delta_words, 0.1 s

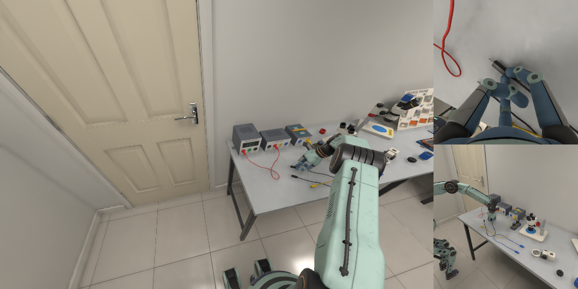R 496 721 540, -42 90 10, 87 43 -23, 14, tips 0 27 99, 8 4 145, -9 4 146. Base. Camera 1498, 0 70 71, 100 0 0

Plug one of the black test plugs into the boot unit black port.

R right 0 close 14t500500500i496499498m507499498 B500500500
